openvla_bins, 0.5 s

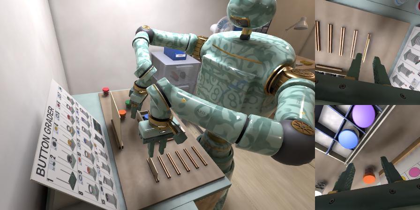R -99 32 778, -24 78 58, -29 51 -81, 58. L -4 150 541, -9 83 55, -92 15 -37, 26. Base. Camera 552, 9 -83 -55

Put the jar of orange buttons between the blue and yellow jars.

77 110 146 136 102 141 134 128 128 128 128 128 128 60 128 128 128
